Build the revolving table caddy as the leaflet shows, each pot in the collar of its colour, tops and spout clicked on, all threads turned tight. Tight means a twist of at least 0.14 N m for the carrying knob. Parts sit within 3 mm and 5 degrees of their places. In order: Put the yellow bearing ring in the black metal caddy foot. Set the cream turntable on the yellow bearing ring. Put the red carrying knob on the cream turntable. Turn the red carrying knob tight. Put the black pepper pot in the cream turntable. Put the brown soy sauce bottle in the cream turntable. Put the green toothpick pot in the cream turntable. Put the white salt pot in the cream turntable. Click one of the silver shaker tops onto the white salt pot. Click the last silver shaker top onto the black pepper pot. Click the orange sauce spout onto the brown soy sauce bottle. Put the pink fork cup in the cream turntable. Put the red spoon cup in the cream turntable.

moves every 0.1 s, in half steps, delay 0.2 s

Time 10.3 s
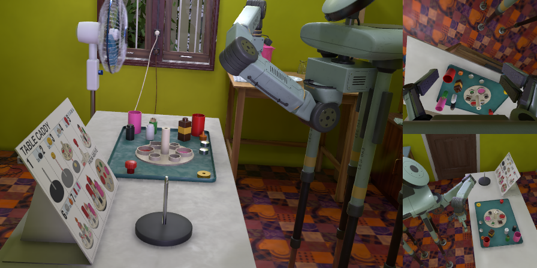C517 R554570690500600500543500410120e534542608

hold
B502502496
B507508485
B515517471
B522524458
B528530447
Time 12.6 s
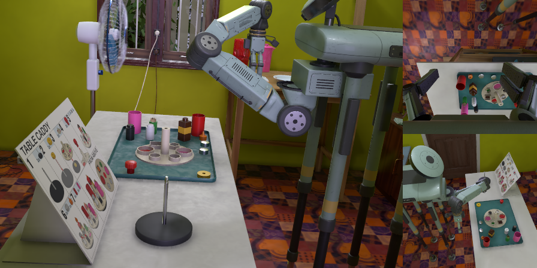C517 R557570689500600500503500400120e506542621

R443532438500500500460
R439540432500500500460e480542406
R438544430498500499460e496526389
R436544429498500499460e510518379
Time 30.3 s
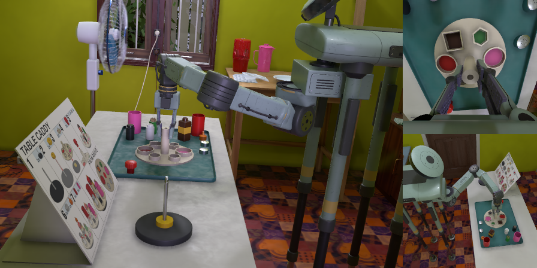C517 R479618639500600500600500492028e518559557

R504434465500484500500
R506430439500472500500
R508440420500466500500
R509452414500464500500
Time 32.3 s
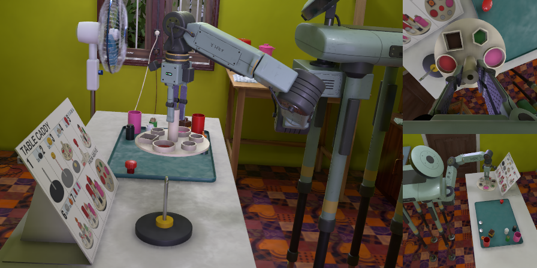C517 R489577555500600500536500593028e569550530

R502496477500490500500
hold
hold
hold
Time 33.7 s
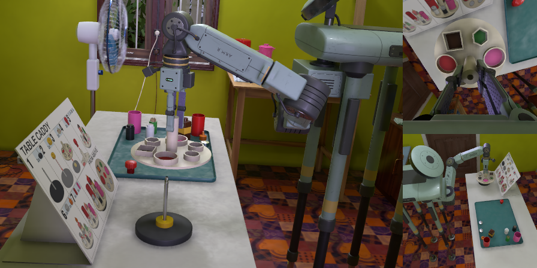C517 R489577529500600501528499596028e571553529

R494502413e494490506
R496502433
R497502459
R498504474
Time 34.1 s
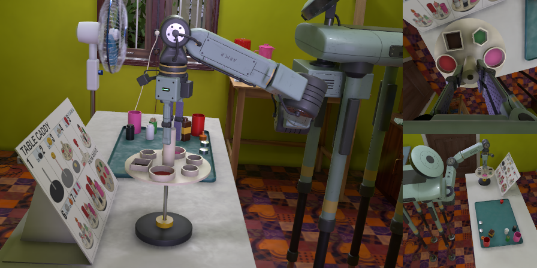C517 R488578511500600501528499596028e569552530

R498506487
R500512494
R501516498
R500516500
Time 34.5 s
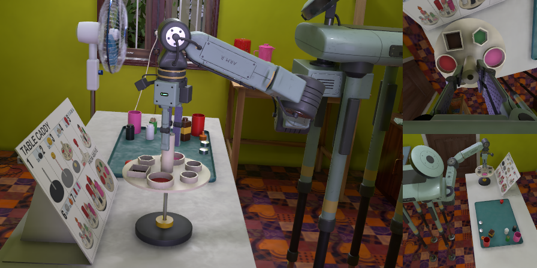C517 R488580507500600500528500596028e569553529

R500514500
R500508500
hold
hold
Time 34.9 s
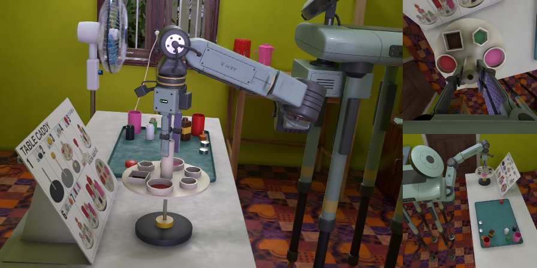C517 R488584507500600500528500596028e570554528

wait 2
R500516500
R500538500
R500560500
R500572500
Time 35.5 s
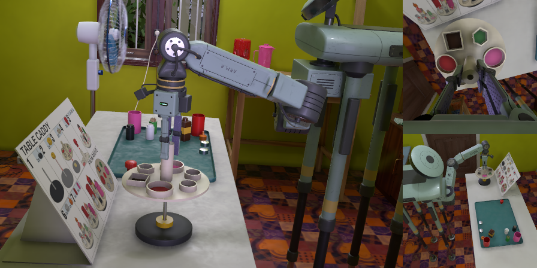C517 R488588507500600500528500596028e571556527

R500572500
R500570500
R500556500
R500542500
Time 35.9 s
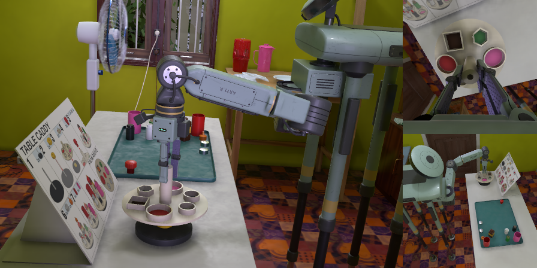C517 R488604507500600500528500596028e574564524

R500526500
R500518500
R498508499
hold
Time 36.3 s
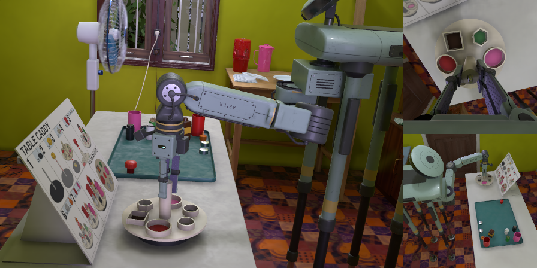C517 R488611507500600500528500596028e575568523

hold
R500504500500500500512
hold
hold
hold
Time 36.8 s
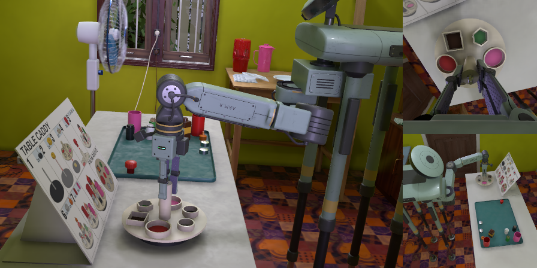C517 R488611507500600500528500596031e575568523

hold
hold
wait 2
R500476500
R500450500
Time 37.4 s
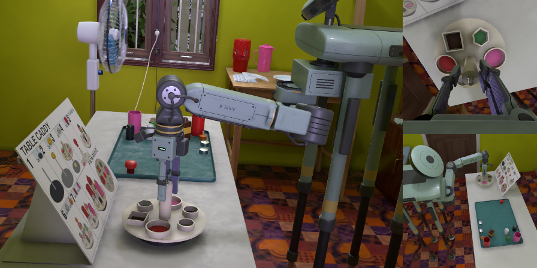C517 R488611507500600500528500596040e575568523

R499428504500498500500
R496418511500494500513
R485440537500482500500
R476476564500470500500
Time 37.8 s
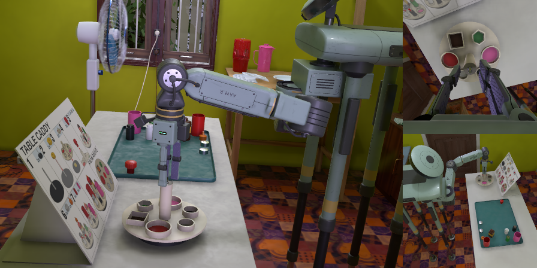C517 R488597508500600500526500597042e573561526

R472504575500464500500
R471516579500462500500
R471522579500462500500
R471522577500464500500
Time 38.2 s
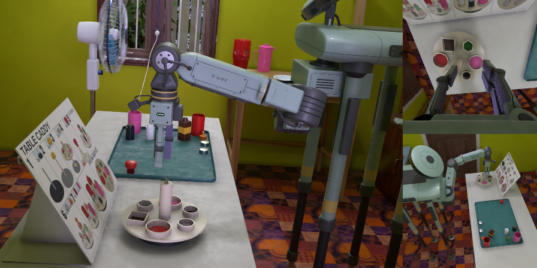C517 R482595523500600500501500600053e569557527

R474520576502464501500
R473520577502462501500
R472520575500462500500
R471522577500464500500
